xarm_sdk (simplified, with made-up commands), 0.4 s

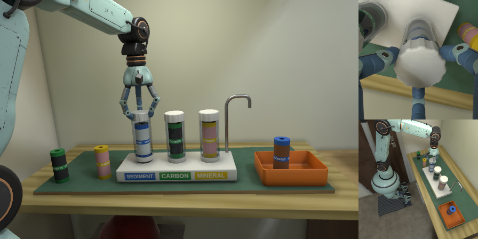R 407 -208 223, 0 0 -100, 29 96 0, 53, tips 0 -32 146, 31 18 146, -30 18 146. Base. Camera -383 -359 385, 97 4 -23, 2 -100 -6
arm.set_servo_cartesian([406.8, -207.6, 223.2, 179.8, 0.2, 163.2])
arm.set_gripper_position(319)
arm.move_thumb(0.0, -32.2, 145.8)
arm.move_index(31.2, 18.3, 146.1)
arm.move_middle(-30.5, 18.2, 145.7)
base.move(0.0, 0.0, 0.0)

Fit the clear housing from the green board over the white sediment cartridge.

arm.set_servo_cartesian([404.5, -206.7, 222.1, 179.4, 0.0, 112.8])
arm.set_gripper_position(229)
arm.move_thumb(0.0, -0.1, 130.5)
arm.move_index(-10.5, -5.0, 120.2)
arm.move_middle(9.1, -5.6, 120.4)
